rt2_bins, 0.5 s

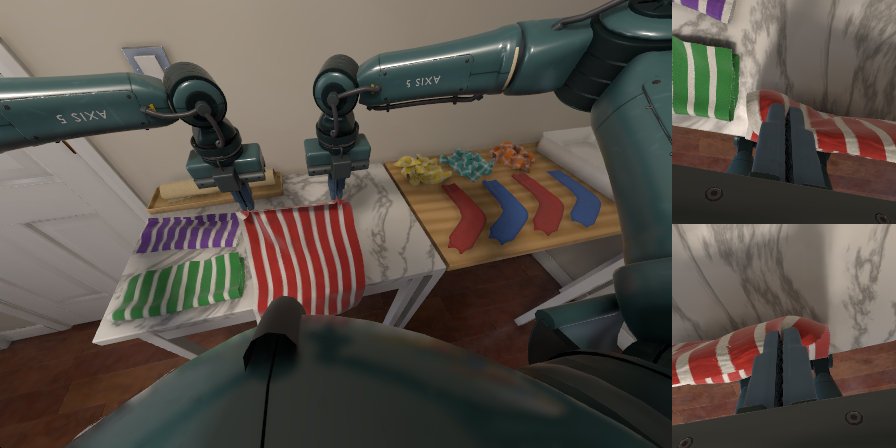R 465 -89 1037, 8 0 -100, 0 -100 0, 2. L 468 96 1038, 9 -1 -100, -1 -100 1, 2. Base. Head -11 49. Camera 106 -16 1353, 65 -13 -75, -20 -98 0

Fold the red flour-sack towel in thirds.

0 162 128 95 130 127 128 246 161 128 94 127 127 128 248 128 128 128 128 128
